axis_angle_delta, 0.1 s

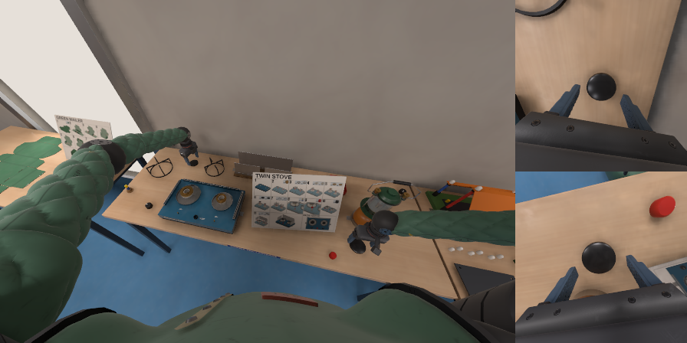R 380 -498 51, -1 0 -100, 24 97 0, 88. L 988 372 38, 0 0 -100, 87 -49 0, 74. Base. Head -4 49. Camera 141 -9 859, 65 -4 -76, -7 -100 0

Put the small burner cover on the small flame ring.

right position: -0.2 -0.6 -1.2; rotation: -0.83 0.43 0.37 0.1
left position: 0.0 0.0 0.0; rotation: -1.00 0.07 0.02 0.1
